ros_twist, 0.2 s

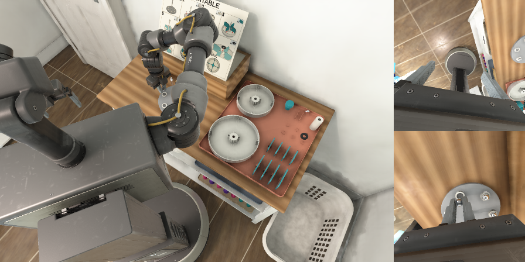R 510 -265 62, 0 0 -100, 46 -89 0, 15. L 371 110 312, 0 0 -100, 0 -100 0, 110. Base. Camera -242 -226 1003, 44 -11 -89, -35 -93 -6

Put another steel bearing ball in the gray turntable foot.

right_twist: {linear: {x: 0.004, y: -0.002, z: -0.009}, angular: {x: 0.00, y: 0.00, z: 0.00}}
right_gripper: {position: 0.000}
left_twist: {linear: {x: 0.000, y: 0.000, z: 0.000}, angular: {x: 0.00, y: 0.00, z: 0.00}}
left_gripper: {position: 0.110}
cmd_vel: {linear: {x: 0.000, y: 0.000}, angular: {z: 0.00}}
